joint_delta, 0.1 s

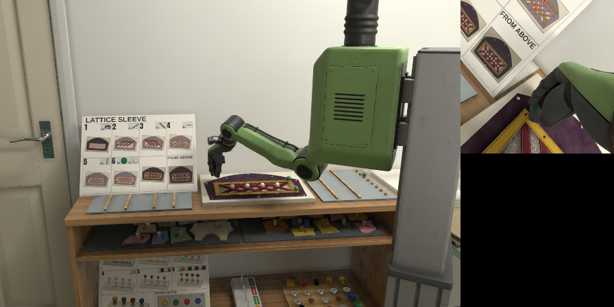R joints 22 23 90 -81 35, 586 -374 69, 3 -3 -100, 79 -61 4, 9, tips 15 35 124, 24 58 126, 6 59 125, -10 41 60. Torso joints 750. Base. Camera -95 887 548, 43 -86 -27, -90 -44 0

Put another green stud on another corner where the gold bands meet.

R495495488518497491t501505498i499496499m500498499r500500500 B500500500
